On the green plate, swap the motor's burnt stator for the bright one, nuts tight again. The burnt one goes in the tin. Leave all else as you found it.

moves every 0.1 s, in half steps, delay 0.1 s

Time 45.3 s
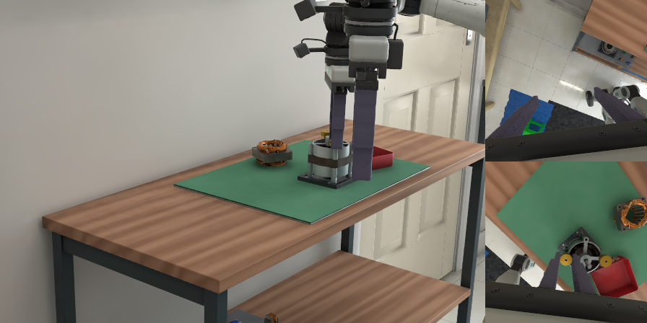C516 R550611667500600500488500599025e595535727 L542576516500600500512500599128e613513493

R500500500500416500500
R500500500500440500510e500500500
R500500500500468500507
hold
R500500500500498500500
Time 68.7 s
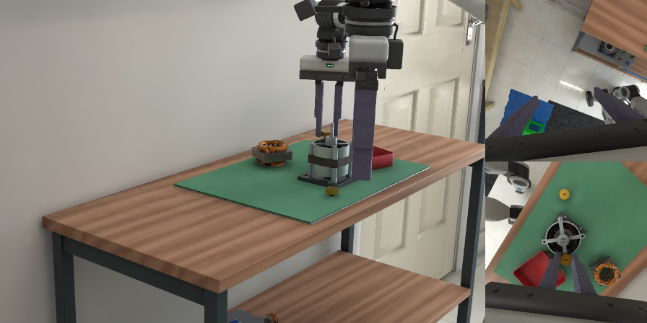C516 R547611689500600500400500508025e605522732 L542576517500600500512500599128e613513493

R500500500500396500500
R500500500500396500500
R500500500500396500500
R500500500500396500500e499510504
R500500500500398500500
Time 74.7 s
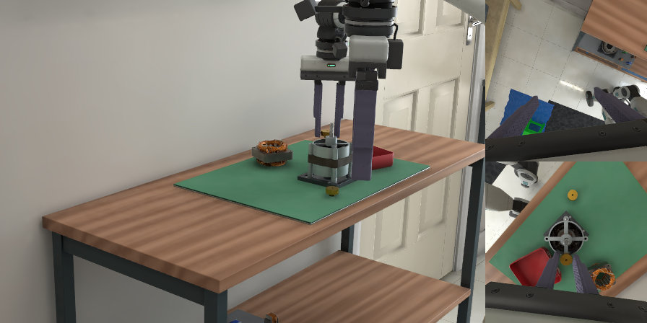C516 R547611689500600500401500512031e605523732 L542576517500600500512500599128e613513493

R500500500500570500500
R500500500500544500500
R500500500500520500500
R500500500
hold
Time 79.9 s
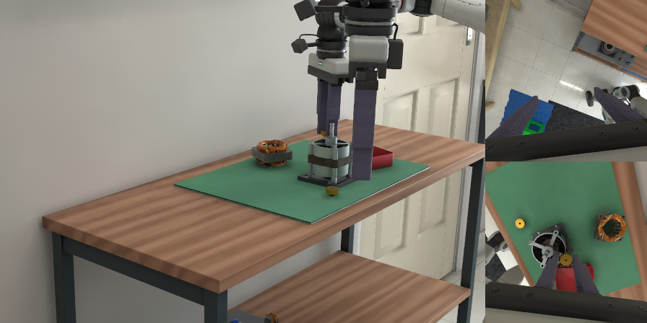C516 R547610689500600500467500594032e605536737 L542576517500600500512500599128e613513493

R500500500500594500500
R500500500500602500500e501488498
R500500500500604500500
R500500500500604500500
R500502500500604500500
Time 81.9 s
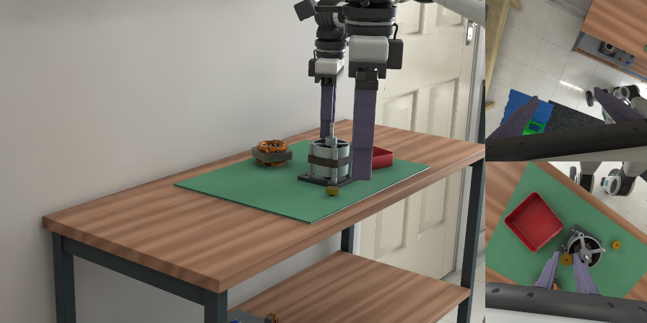C516 R547610689500600500468500405032e605528735 L542576517500600500512500599128e613513493

R501500498502604501500
R500498500500604500500
R500500500498604499500e501484493
R499500502500604500500
R500500500500604500500
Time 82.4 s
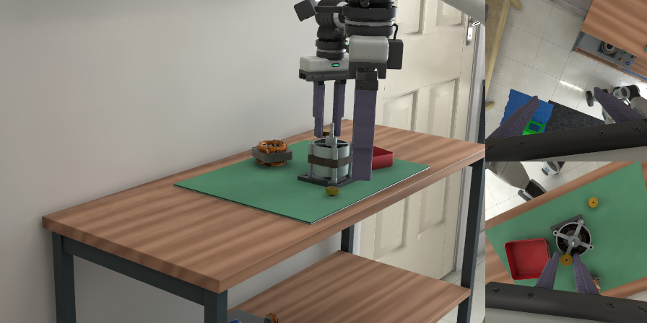C516 R547610689500600500404500474032e605525733 L542576517500600500512500599128e613513493

R500500500500602500500
R500500500500600500500
R500500500500582500500
R500500500500558500500
R500500500501532498500e498490493
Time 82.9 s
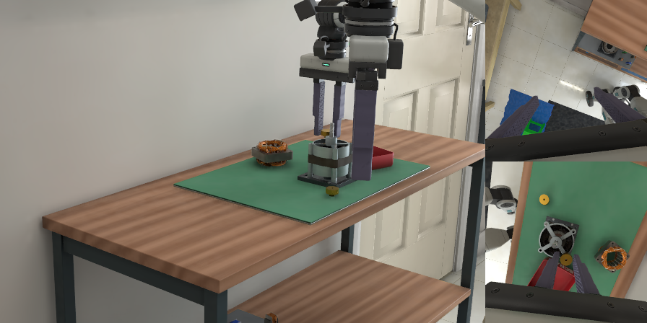C516 R547610689500600500417500556032e605522732 L542576516500600500512500599128e613513493

hold
hold
R500500500500500500468
hold
hold
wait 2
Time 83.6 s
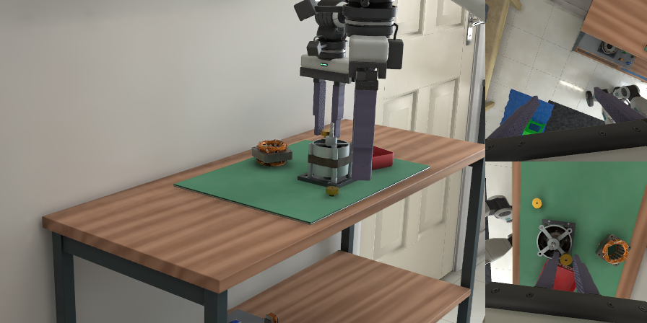C516 R547610689500600500423500564025e605520731 L542576516500600500512500599128e613513493

hold
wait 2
R500500500500478500500
R500500500500452500500
R500500500500426500500
R500500500498408499500
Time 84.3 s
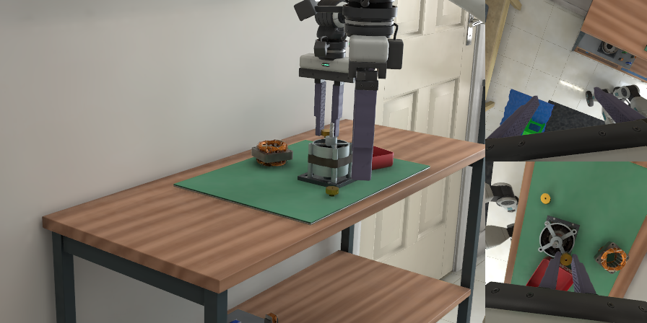C516 R547610689500600500410500543025e605521731 L542576517500600500512500599128e613513493

R500500500498398499500e501512506
R500500500500396500500
R500500500500396500500
R500500500498398499500
R500500500500398500500e499510504
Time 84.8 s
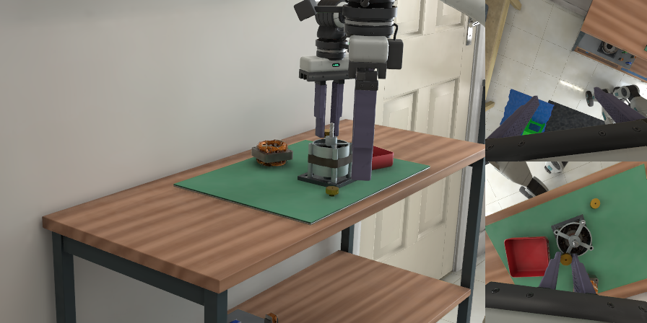C516 R547610689500600500413500451025e605525733 L542576517500600500512500599128e613513493

R500500500500396500500
R500500500500396500500
R500500500500396500500
R500500500500396500500e500506503
R500500500500396500500
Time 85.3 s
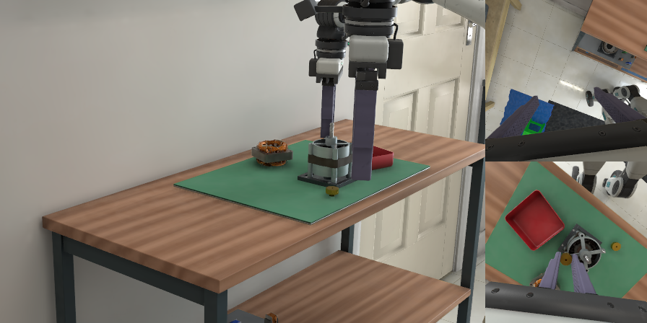C516 R547610689500600500491500400025e605529735 L542576517500600500512500599128e613513493

R500500500500396500500
R502500501500396500500
R502500501500396500500e500508503
R500500500500396500500
R500500500500396500500
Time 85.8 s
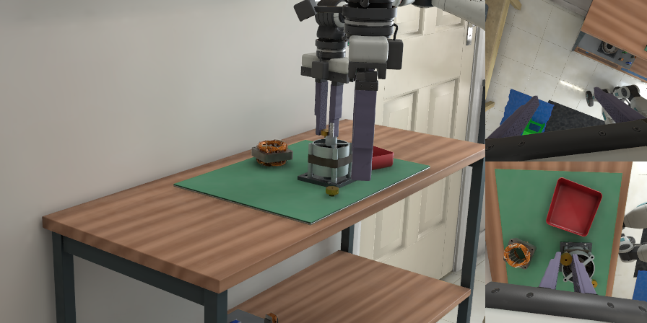C516 R547610689500600500578500437025e605531736 L542576516500600500512500599128e613513493

R500500500500396500500
R500500500500396500500e500502500
R500500500500398500500
R500500500500398500500
R500500500500396500500
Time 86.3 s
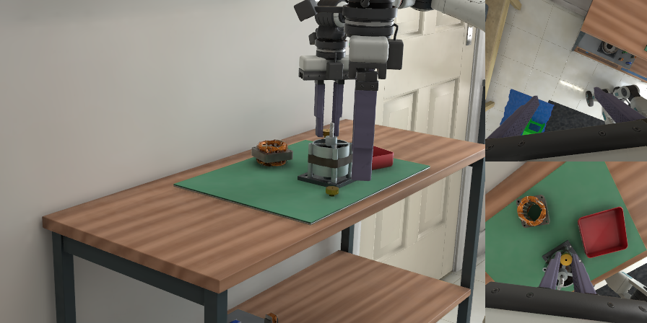C516 R547610689500600500596500528025e605533736 L542576516500600500512500599128e613513493

R500500500500396500500e500506503
R500500500500396500500
R500500500500396500500
R500500500500396500500e502504501
R500500500500396500500
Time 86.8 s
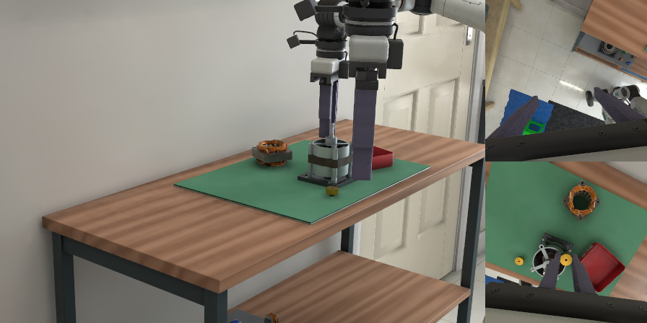C516 R547610689500600500530500595025e605536737 L542576517500600500512500599128e613513493

R500500500500400500500
R500500500500418500500
R500500500500440500510
R500500500500468500507
hold
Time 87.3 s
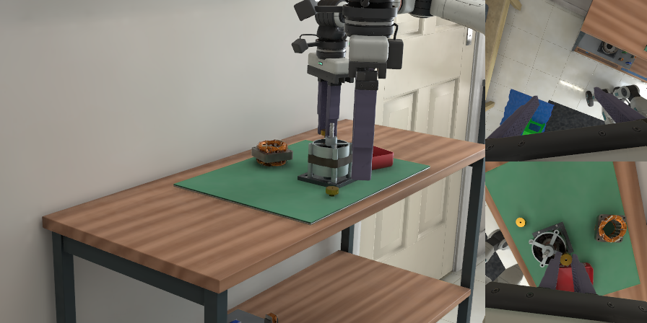C516 R547610689500600500458500591025e605537737 L542576517500600500512500599128e613513493

hold
R500500500500504500500
R500500500500522500500e501490498
R500500500500546500500
R500500500500572500500
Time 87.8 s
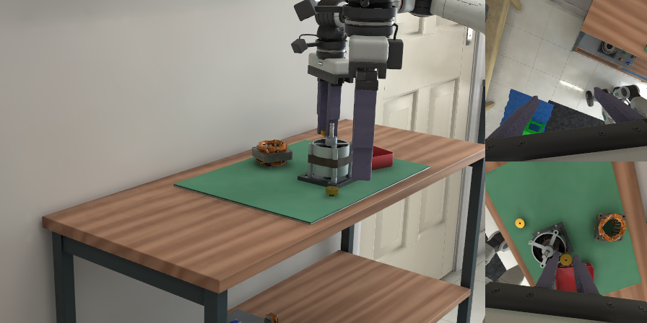C516 R547610689500600500467500594032e605537737 L542576517500600500512500599128e613513493

R500500500500594500500
R500500500500604500500
R500500500500606500500e501488498
R500500500500606500500
R500498500500604500500
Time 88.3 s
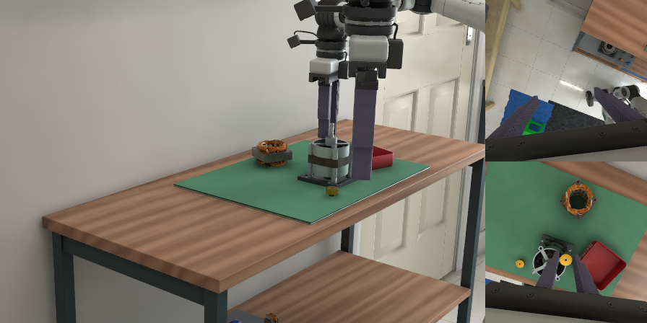C516 R547610689500600500554500584032e605535736 L542576517500600500512500599128e613513493

R500500500500604500500
R500500500500606500500e501490498
R500500500500606500500
R500500500500606500500
R500500500500606500500
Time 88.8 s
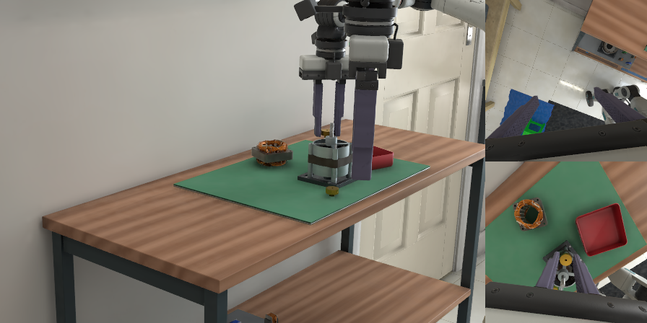C516 R547610689500600500600500502032e605533736 L542576516500600500512500599128e613513493

R500500500500604500500e503486497
R500500500500604500500
R500500500502606501500
R500500500502606501500
R500500500500604500500
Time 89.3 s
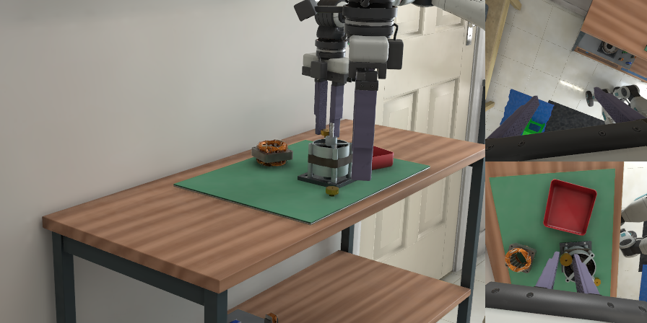C516 R547610689500600500556500417032e605531735 L542576517500600500512500599128e613513493

R500500500500604500500e501486496
R500500500500606500500
R500498500500606500500
R500500500500606500500
R500500500500606500500e499486494
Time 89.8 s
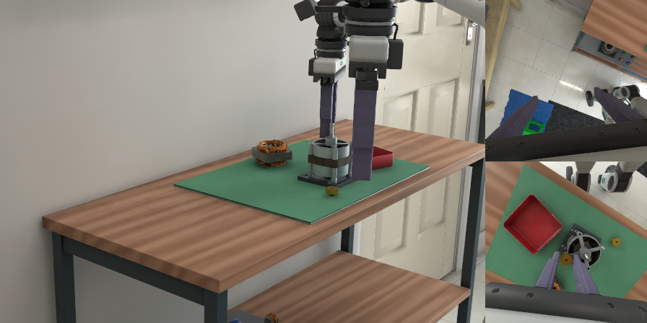C516 R547610689500600500462500408032e605528734 L542576517500600500512500599128e613513493

R500500500500604500500
R498500499502604501500
R500502500500602500500
R500500500500584500500
R500500500500560500500e499488494
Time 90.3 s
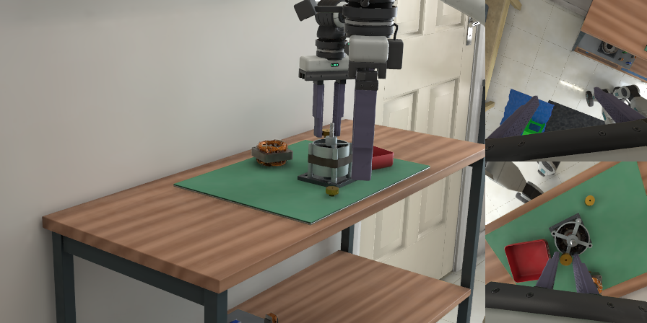C516 R547610689500600500402500478032e605525733 L542576516500600500512500599128e613513493

R501500498500532500500
hold
hold
R499500502500500500468
hold
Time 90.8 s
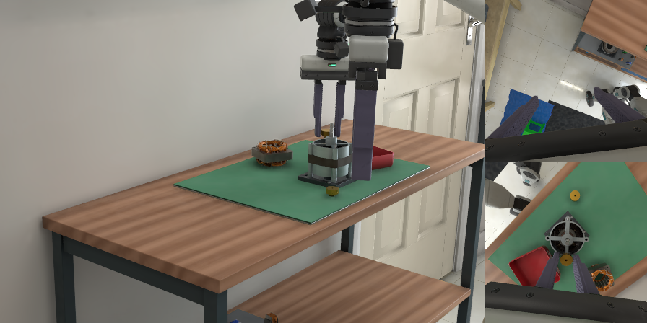C516 R547610689500600500400500499032e605524733 L542576517500600500512500599128e613513493

R500500500
hold
hold
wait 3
R500500500500478500500
R500500500500452500500
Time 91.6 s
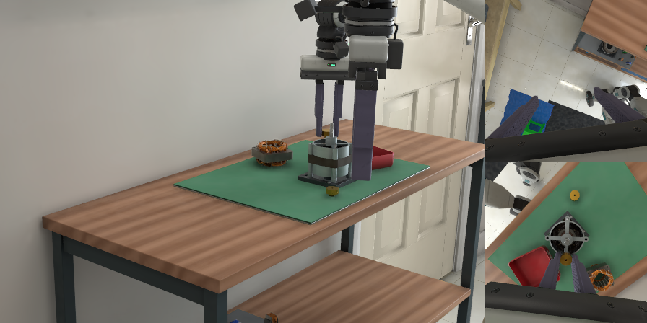C516 R547610689500600500400500499025e605524733 L542576517500600500512500599128e613513493

R500500500500426500500
R500500500500406500500
R500500500500396500500e500508503
R500500500500394500500
R500500500500396500500
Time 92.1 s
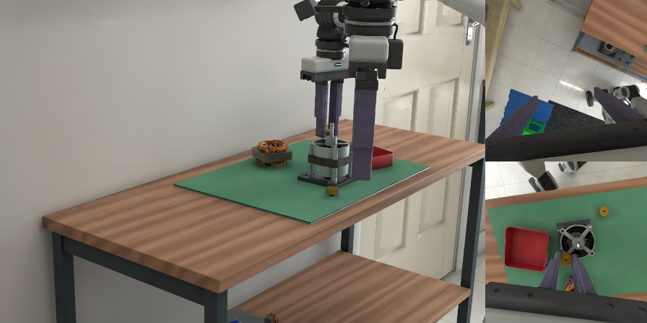C516 R547610689500600500426500433025e605526734 L542576517500600500512500599128e613513493

R500500500500396500500
R500500500500394500500
R500500500500394500500e500506503
R500498500500394500500
R501498498500394500500
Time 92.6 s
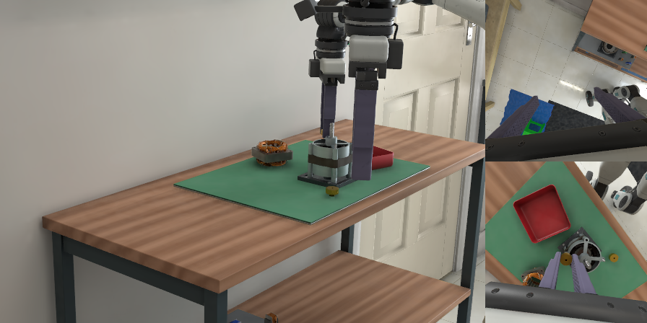C516 R547610689500600500515500401025e605529735 L542576517500600500512500599128e613513493

R500500500500396500500
R500500500500396500500e500506503
R500500500500394500500
R500500500500394500500
R500500500500394500500
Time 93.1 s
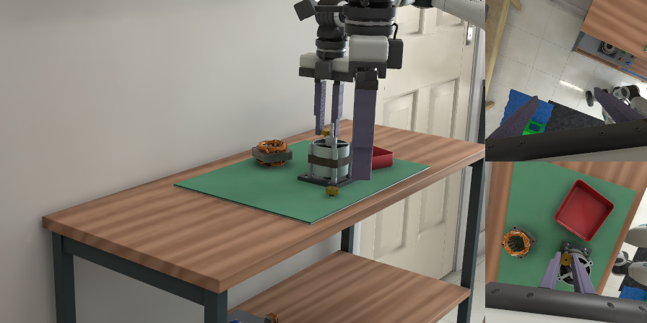C516 R547610689500600500591500458025e605532736 L542576517500600500512500599128e613513493

R500500500500394500500e502502501
R500500500500396500500
R500498500500396500500
R500498500500394500500
R500498500500394500500
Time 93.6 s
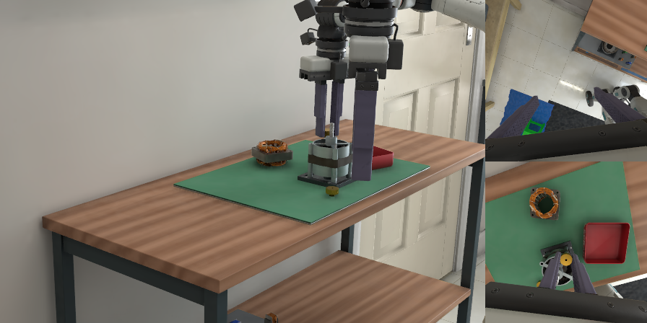C516 R547610689500600500585500553025e605534736 L542576516500600500512500599128e613513493

R500498500501394498500e498500499
R500498500500396500500
R500496500500396500500
R502496501500398500500
R500498500500416500500
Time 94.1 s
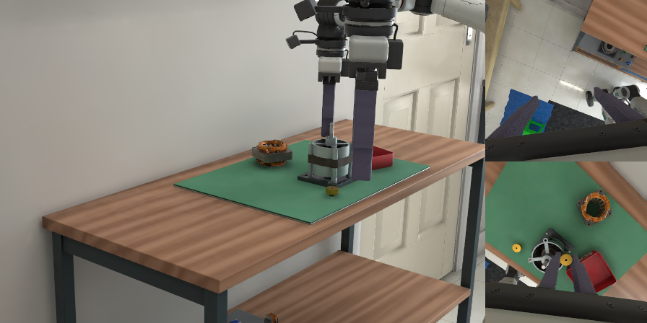C516 R547610689500600500502500600025e605536737 L542576516500600500512500599128e613513493

R500498500500440500500e498498499
R500498500500468500500
hold
R500500500500498500500
hold
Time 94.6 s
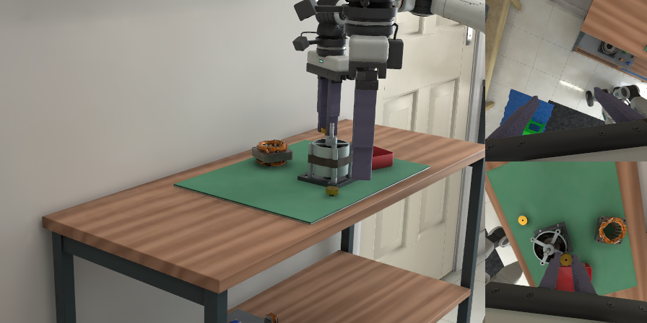C516 R547609689500600500457500590025e605536737 L542576516500600500512500599128e613513493

R500500500
hold
R500492500
R500482500
R500478500
R500476500500502500500
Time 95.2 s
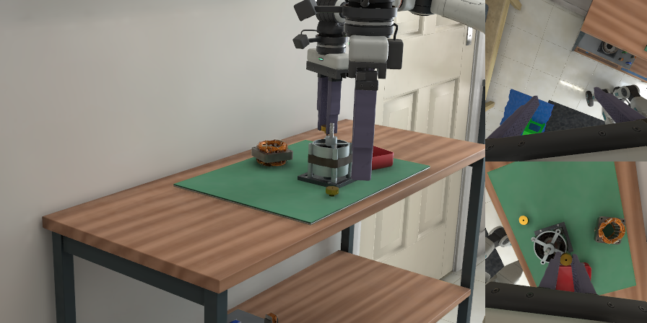C516 R547607689500600500456500590025e605536737 L542576517500600500512500599128e613513493

R501454498500508500500
R504426498500516500500
R515408497500524500500
R526406493501528498500e517454496
R542432491501532498500
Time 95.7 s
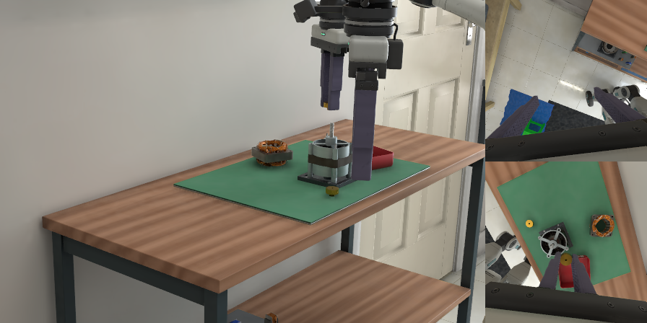C516 R549592688500600500467500594025e607530737 L542576516500600500512500599128e613513493

R557468488501538498500
R566518487500542500500
R570556485498544499500
R563584487498544499500
R553596487498542499500
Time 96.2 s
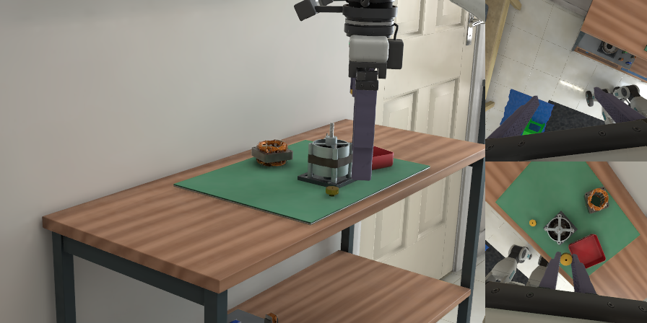C516 R564588685500600501502500600025e614527741 L542576517500600500512500599128e613513493

R543602489498538499500e511530515
R533604491500536500500e505530512
R525604495500532500500e498536509
R518600497500526500500e492536504
R510580498500520500500e488526498
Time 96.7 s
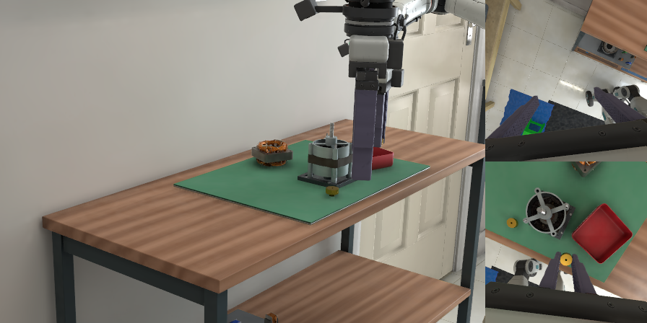C516 R575616683500600500537500593025e616537744 L542576516500600500512500599128e613513493

R504558498500514500500
R500536500
R500522500
R500510500
hold
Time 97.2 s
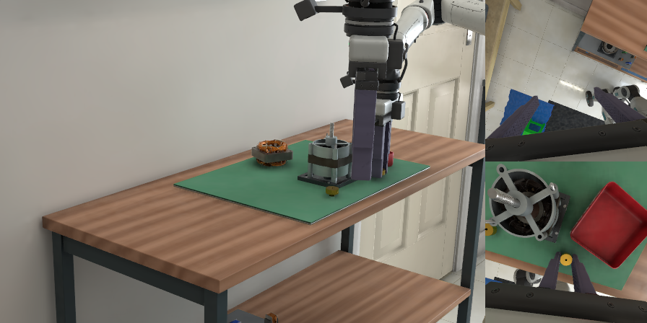C516 R576631683500600500547500588025e614542744 L542576517500600500512500599128e613514493

hold
R500500500500500500510
hold
hold
hold
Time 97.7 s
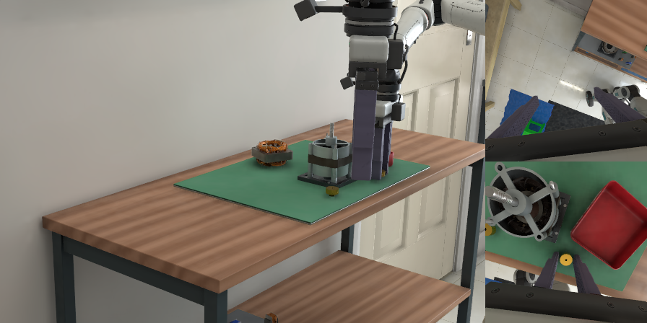C516 R576632683500600500547500588035e614542744 L542576517500600500512500599128e613514493

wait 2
R500478500
R500454500500502500500
R497436500499510502500
R496424499500520500500
R491414498500528500500
